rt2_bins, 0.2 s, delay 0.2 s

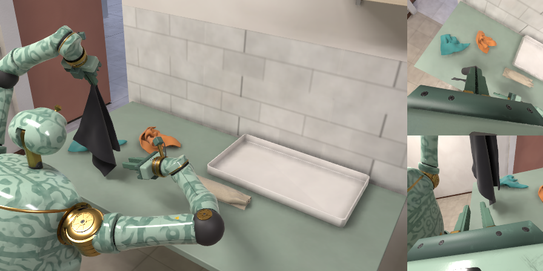R 469 -85 175, -9 97 -23, 100 9 -1, 24. L 505 94 417, 55 17 -82, 28 -96 0, 3. Base. Camera -374 -944 972, 72 48 -50, 56 -83 2

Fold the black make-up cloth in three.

0 144 143 124 128 128 128 200 128 128 128 128 128 128 247 128 128 128
